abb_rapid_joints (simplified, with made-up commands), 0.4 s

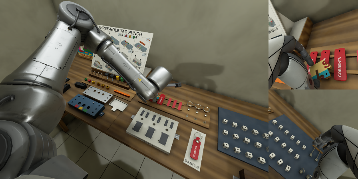R joints 48 116 -52 118 -79 42 -165, 479 -429 1048, 0 0 -100, 99 14 0, 104, tips 9 -10 133, 25 112 135, 7 113 135, -11 113 131. L joints 98 53 -113 128 52 -80 138, 600 169 906, 1 0 -100, -84 -54 -1, 21, tips 15 -25 123, 18 -74 124, 7 -49 68, -11 -47 60. Torso joints 678. Base. Head 28 42. Camera 129 37 1383, 66 35 -67, 47 -88 0
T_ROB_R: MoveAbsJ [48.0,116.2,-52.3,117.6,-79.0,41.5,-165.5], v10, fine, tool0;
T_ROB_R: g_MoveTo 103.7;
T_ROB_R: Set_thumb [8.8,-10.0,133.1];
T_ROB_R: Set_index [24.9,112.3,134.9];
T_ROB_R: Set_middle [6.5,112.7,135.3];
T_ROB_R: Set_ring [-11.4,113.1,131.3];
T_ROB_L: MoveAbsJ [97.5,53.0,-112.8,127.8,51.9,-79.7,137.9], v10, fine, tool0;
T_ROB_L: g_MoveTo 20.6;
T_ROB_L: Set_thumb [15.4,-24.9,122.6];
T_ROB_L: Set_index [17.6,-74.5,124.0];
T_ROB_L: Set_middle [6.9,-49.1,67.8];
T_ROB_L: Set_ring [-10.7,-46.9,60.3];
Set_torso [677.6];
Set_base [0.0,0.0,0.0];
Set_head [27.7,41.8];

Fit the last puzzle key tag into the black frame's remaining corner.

T_ROB_R: MoveAbsJ [48.0,116.1,-52.3,117.6,-79.2,41.5,-165.3], v10, fine, tool0;
T_ROB_R: Set_thumb [8.8,-9.9,133.1];
T_ROB_R: Set_index [24.9,112.2,134.9];
T_ROB_R: Set_ring [-11.4,113.0,131.4];
T_ROB_L: MoveAbsJ [95.4,65.3,-116.3,140.2,47.9,-84.4,143.5], v300, fine, tool0;
T_ROB_L: g_MoveTo 5.5;
T_ROB_L: Set_thumb [16.4,-35.0,119.8];
T_ROB_L: Set_index [19.0,-63.9,120.2];
T_ROB_L: Set_middle [6.9,-48.7,68.6];
T_ROB_L: Set_ring [-10.7,-47.0,60.2];
Set_torso [678.5];
Set_base [-0.1,0.2,0.0];
